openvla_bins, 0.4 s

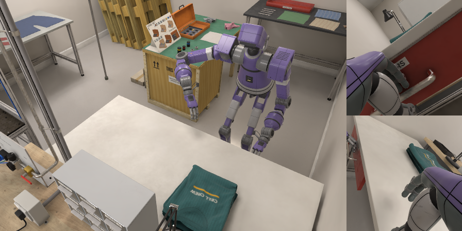R 136 -6 1736, 6 83 56, 27 53 -81, 61, tips 14 9 124, 21 85 125, 4 85 125, -13 85 122. L 511 288 1708, -33 93 15, 45 2 89, 30, tips 15 -24 124, 21 -69 125, 4 -69 125, -12 -70 122. Base. Camera 2067, -2 -75 -67

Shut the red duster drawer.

128 128 128 128 128 128 164 128 128 128 128 128 128 128 128 128 128 128 128 132 118 126 128 128 128 87 128 129 129 128 127 129 128 127 129 128 127 128 128 128 128
